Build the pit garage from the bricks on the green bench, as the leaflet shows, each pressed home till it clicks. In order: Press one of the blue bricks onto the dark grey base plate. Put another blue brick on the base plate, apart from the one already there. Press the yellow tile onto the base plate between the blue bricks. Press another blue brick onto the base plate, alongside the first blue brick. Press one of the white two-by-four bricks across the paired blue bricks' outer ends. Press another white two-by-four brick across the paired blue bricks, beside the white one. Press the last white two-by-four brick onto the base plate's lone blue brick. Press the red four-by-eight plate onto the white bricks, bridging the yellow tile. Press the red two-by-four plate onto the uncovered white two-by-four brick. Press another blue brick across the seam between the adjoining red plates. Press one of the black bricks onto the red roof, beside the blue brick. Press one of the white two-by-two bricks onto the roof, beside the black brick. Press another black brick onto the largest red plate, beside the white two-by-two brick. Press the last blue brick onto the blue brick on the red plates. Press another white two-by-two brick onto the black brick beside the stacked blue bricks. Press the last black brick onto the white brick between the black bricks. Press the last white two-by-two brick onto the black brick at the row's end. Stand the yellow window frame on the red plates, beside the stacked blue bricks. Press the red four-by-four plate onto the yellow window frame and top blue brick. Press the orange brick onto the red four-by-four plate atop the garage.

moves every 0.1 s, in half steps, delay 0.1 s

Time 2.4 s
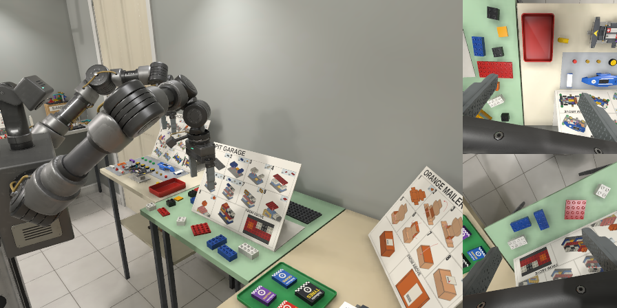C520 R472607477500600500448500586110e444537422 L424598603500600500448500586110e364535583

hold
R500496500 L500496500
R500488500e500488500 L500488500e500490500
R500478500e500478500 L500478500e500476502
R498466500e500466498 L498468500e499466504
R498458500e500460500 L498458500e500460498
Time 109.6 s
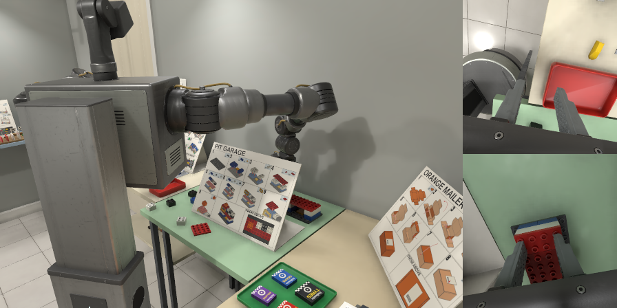C520 R549653544500600500574500567038e564550495 L394643582500600500574500568041e344538578

R434484552498500499500 L473502508
R419488564497502497535e450496584 L489502505498502500500
R410496573497502497500e436500595 L498500500
R411498574497502497500e427502593 L500500500500500502500
R407500575497500497500
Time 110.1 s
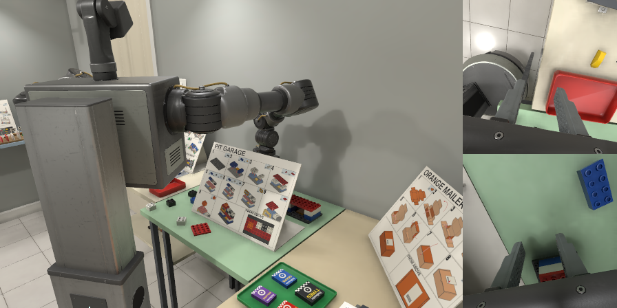C520 R528651561502600498575500566058e551549516 L390644584500600500574500567041e342537578

R405498576497500497500
R405500576497502497500
R407502575497502497500 L500500500
R407504575497500497500
R408504573497500497500
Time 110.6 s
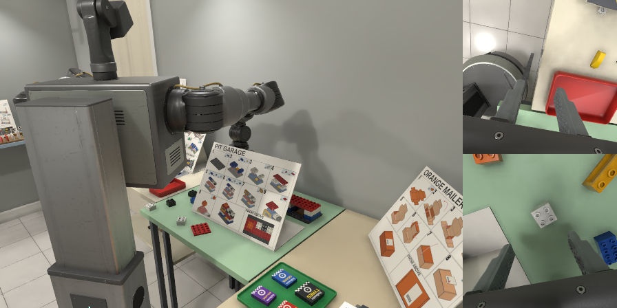C520 R503651581505600494575500566073e524553537 L390644584500600500574500567041e342537578

R402504570497500497500
R400506554497502497500
R396506512497502497500
R401508466497500497500
R414510430497500497500e490490502
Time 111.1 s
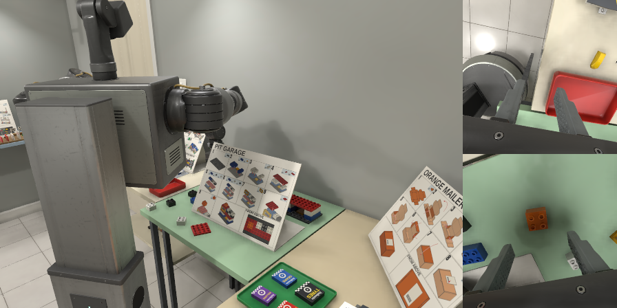C520 R476653588508599490576500565073e496557547 L390644584500600500574500567041e342537578

R424510413e503490503
R429510410498502499500e499492502
R435514417495502497500e484496502
R445518431
R462518451
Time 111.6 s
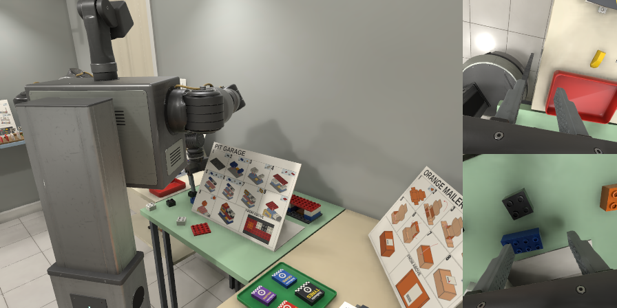C520 R458656567510599488577500564073e494556547 L390644584500600500574500567041e342537578

R479512474
hold
hold
hold
R505522495
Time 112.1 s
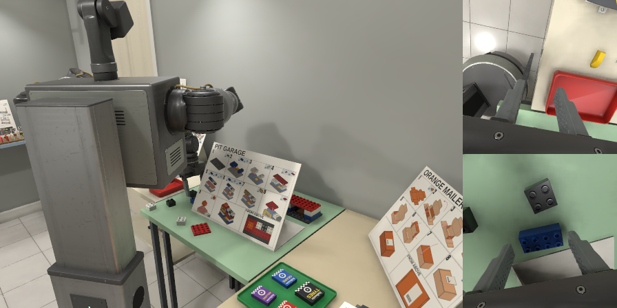C520 R455658564510599488577500564073e493557547 L390644584500600500574500567041e342537578

R508542492
R507536494
R504516499502500500460
R500506500502500500460
R500500498500500500460
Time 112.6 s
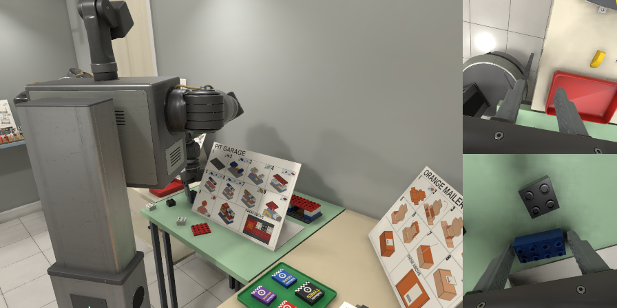C520 R456665563510599488577500564070e493562546 L390644584500600500574500567041e342537578

R500498500500500500460
R500500500500500500490
R500500500500500500490
R500496502500502500490
R505474511500506500500
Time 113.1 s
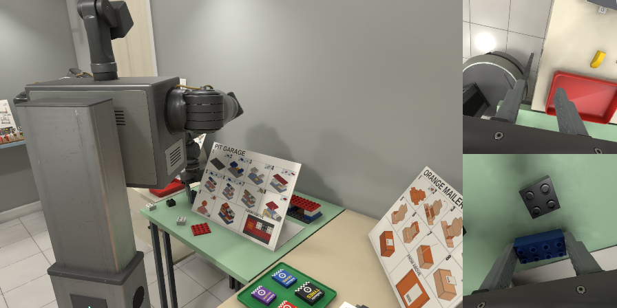C520 R456664563510599488577500564062e493562546 L390644584500600500574500567041e342537578

R512452524500514500500
R525442552500524500500
R537444578500532500500
R547454596500536500500
R556462598500540500500
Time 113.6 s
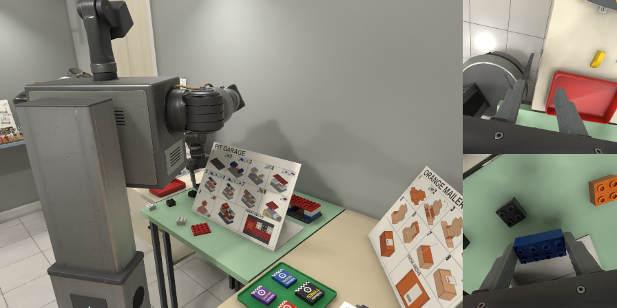C520 R464651578507599486590500544062e494554547 L390644583500600500574500567041e342537578

R576470562500542500500
R602474521502546500500e564478491
R612482480502544500500e610474478
R614486451500542500500e631480463
R608492435498540500500e636488449
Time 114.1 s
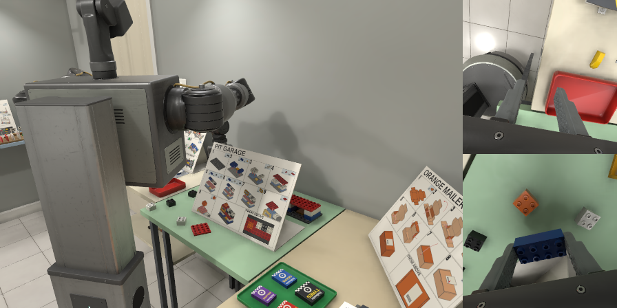C520 R489646582501599484600500505062e512550543 L390644583499600500574501567041e342538578

R605490438500540500500e624488442 Le500496500
R604494436498540500500
R607494438500542500500
R610502433500542500500
R607500438500540500500
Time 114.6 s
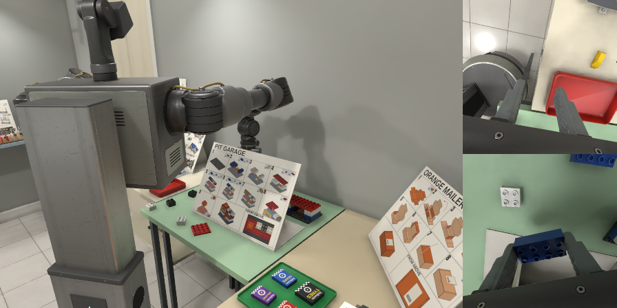C520 R518644565495599486595500468062e542548525 L390644583500600500574500567041e342537578

R609504437498540500500
R607506438498540500500
R605508438500540500500
R603510441500538498500
R587512449500532498500e538502442
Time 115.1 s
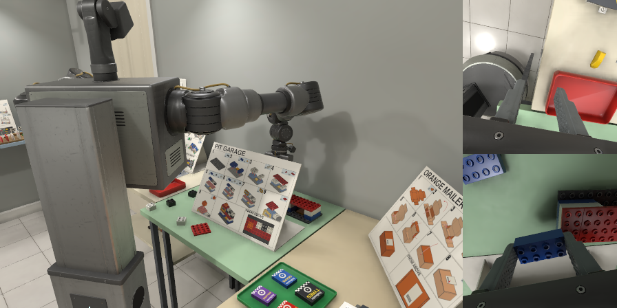C520 R546646549490599488577500436062e560550503 L390644583500600500574500567041e342537578

R565512462500526500500e525500459
R538510479500516500500
R518510490500508498500
R505506497
hold
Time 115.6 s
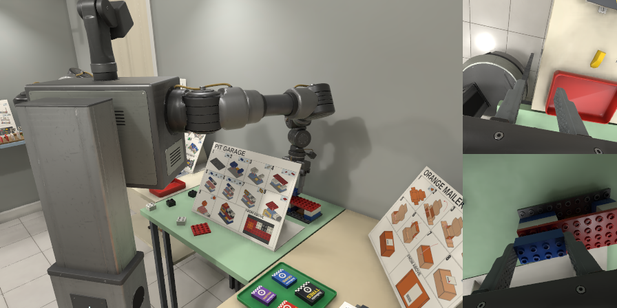C520 R556649543489599489567500426062e564551497 L390644583500600500574500567041e342537578

hold
R500506500500500502500
R500514502
R499514502
R499512502
R500510500
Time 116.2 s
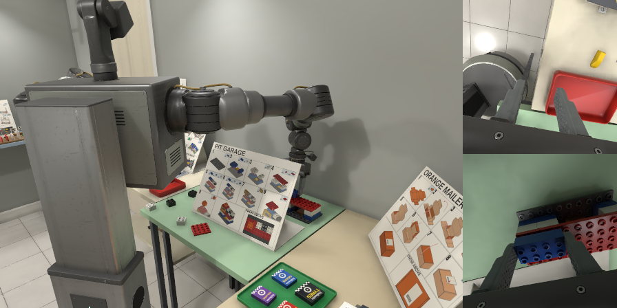C520 R556651543488599489567500426062e563552498 L390644584500600500574500567041e342537578

R500510498
hold
hold
R500510498500500500511
hold
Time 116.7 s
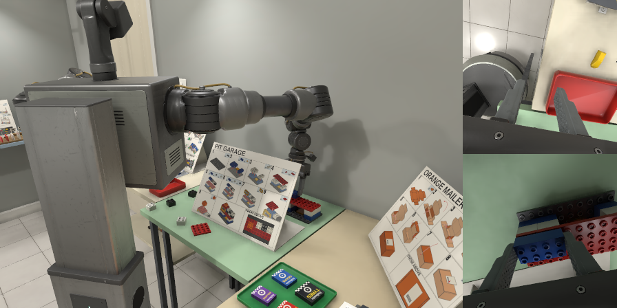C520 R556651543488599489567500426062e563552498 L390644583500600500574500567041e342537578

hold
hold
R500496500502500500500
R497478497511500487500
R495460495521500477500
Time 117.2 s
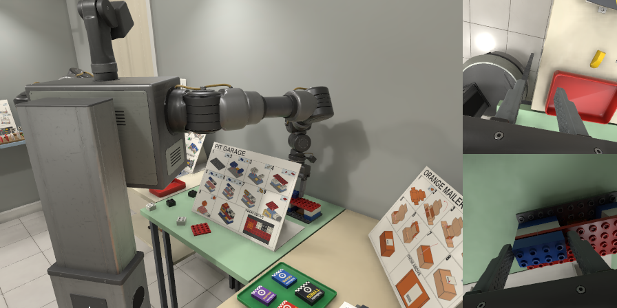C520 R556652543489599491567500426073e564552495 L390644584500600500574500567041e342537578

R495466495516500482500
R498486499507500494464
R500498502
hold
L500500500
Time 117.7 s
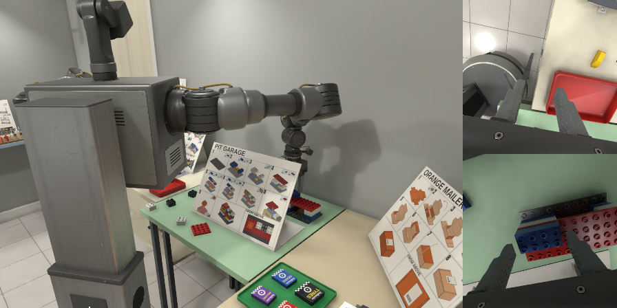C520 R555647542500600500567500426055e567549490 L390644584500600500574500567041e342537578

hold
hold
hold
R500506500
R500514500
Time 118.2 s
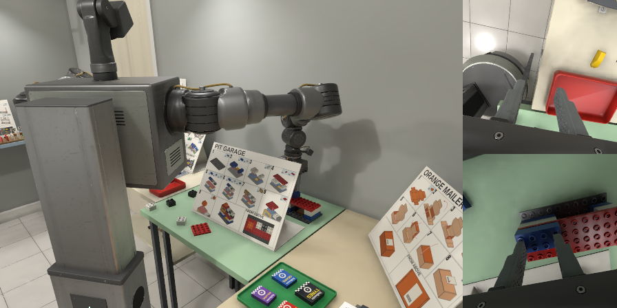C520 R555647542500600500567500426037e567550490 L390644583500600500574500567041e342537578

R500522500
R500524500
R500528500
R500522500498500500500
R500512498
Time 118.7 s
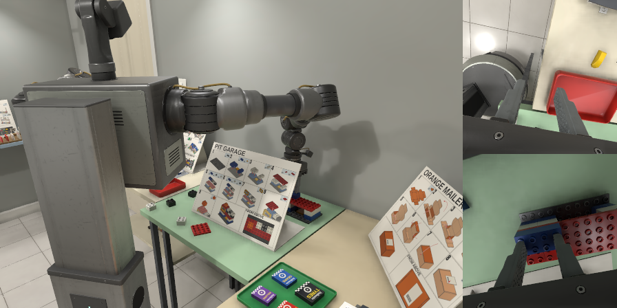C520 R555649542500600500567500426037e567551491 L390643583500600500574500567041e342537578

R500502498
R500500498
hold
hold
R483488514
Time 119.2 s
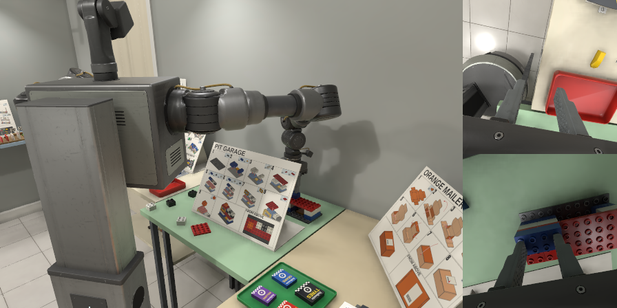C520 R555649542500600500567500426037e567550490 L390644583500600500574500567041e342537578

R462476530500498500504
R436476550
R414484563500496500500e462490573
R404492572500496500500
R401498575500496500500
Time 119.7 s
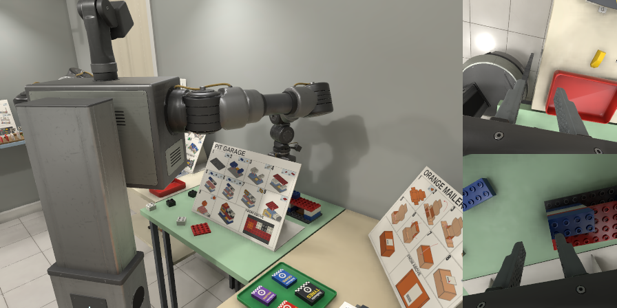C520 R540644554500600500569500428041e559549505 L390644583499600500574500567041e342537578

R399504575500496500500
R402504572
R400506573500496500500
R401508575500496500500
R401510575500496500500
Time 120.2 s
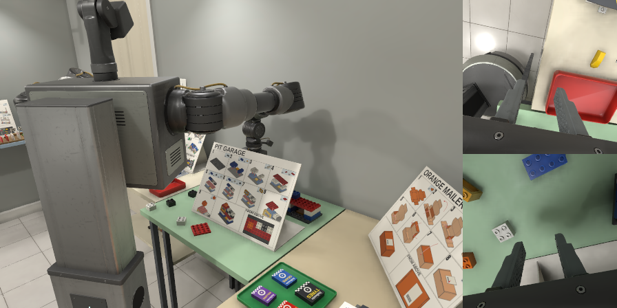C520 R514645574500600500571500430041e538552528 L391644583499600500574500567041e342537578

R402512572
R400514573502496500500
R398514565502496500500e384512556
R392516540502496500500e397510541
R385516511502496500500
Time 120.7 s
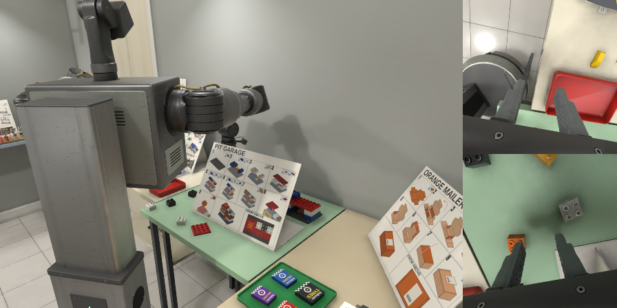C520 R487649592500600499574500432041e509556543 L390644583499600500574500567041e342537578

R387520473500496500500
R393522447500496500500
R403522439502496500500
R412522441
R427524451500498502500
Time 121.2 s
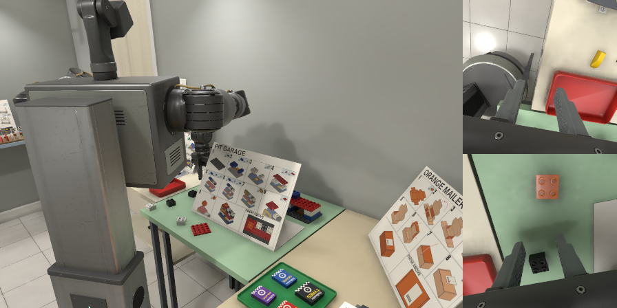C520 R458655582501600500576500435041e498562545 L390644583500600500574500567041e342537578

R449522467
R473516482498498500500
hold
hold
hold
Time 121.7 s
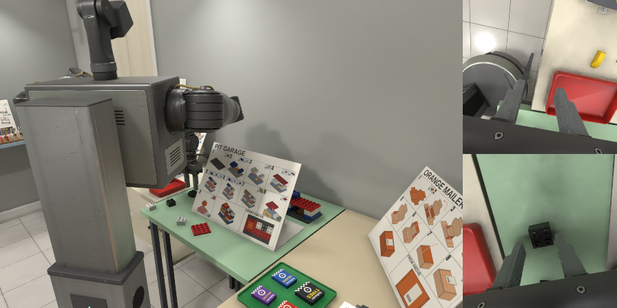C520 R449658576500600500577500436041e494565546 L390644583500600500574500567041e342537578

R502522500
R504542499
R503536497
R500516500502500500460
R500504500502500500460
